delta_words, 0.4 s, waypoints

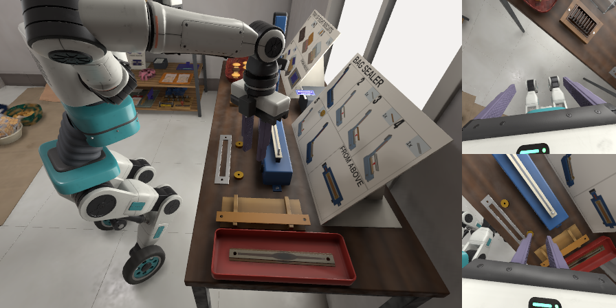R 61 392 459, 0 100 0, 67 0 -74, 38. L -223 294 978, 0 100 0, 67 0 -74, 128. Base. Camera 504, 1 66 75, 100 -1 0

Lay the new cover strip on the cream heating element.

R right 1 down 1 near 72 cw 24 L right 0 tipaway 0 B500500500
